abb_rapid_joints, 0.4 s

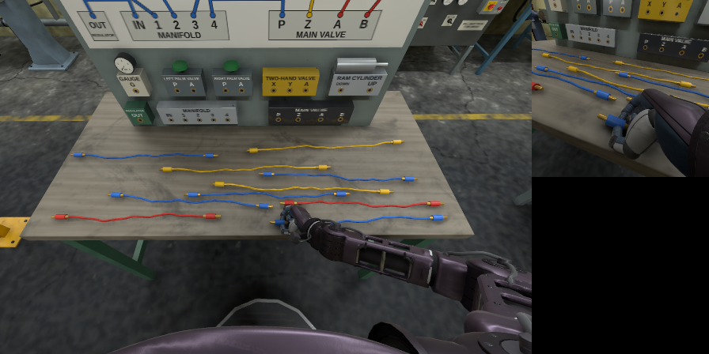R joints 28 45 -80 108 -7 -35 108, 393 -37 800, 2 57 -82, 100 0 2, 3, tips 15 27 90, 15 49 92, 5 37 55, -8 34 50, -18 33 45. Torso joints 736. Base. Head 2 56. Camera 121 0 1445, 56 2 -83, 3 -100 0
MoveAbsJ [28.1,45.5,-79.7,108.4,-7.1,-34.7,108.0], vmax, fine, tool0;
g_MoveTo 3.0;
Set_thumb [14.6,27.1,90.3];
Set_index [15.2,48.8,91.9];
Set_middle [5.2,36.6,54.9];
Set_ring [-8.2,33.6,50.3];
Set_little [-17.8,33.2,45.2];
Set_torso [736.3];
Set_base [0.0,0.0,0.0];
Set_head [1.6,56.0];

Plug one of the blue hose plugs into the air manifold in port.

MoveAbsJ [33.6,48.4,-81.0,116.0,2.5,-37.6,105.3], vmax, fine, tool0;
g_MoveTo 0.0;
Set_thumb [17.4,45.3,80.1];
Set_index [19.4,30.8,80.4];
Set_middle [5.2,37.1,53.1];
Set_ring [-8.2,34.1,48.2];
Set_little [-17.8,34.2,43.5];
